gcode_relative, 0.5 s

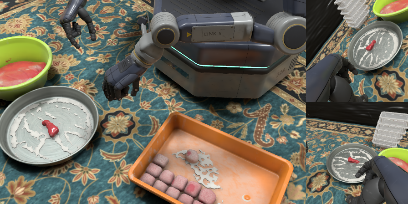R 446 -204 193, 0 57 -82, 100 0 0, 27, tips 15 17 125, 15 76 126, 6 44 74, -10 41 66, -21 39 60. L 496 43 176, 0 0 -100, -90 43 0, 32, tips 15 -14 124, 15 -79 125, 7 -44 74, -10 -40 66, -22 -39 60. Camera 885 601 897, -45 -50 -74, -74 67 0

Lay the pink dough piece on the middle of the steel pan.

M2
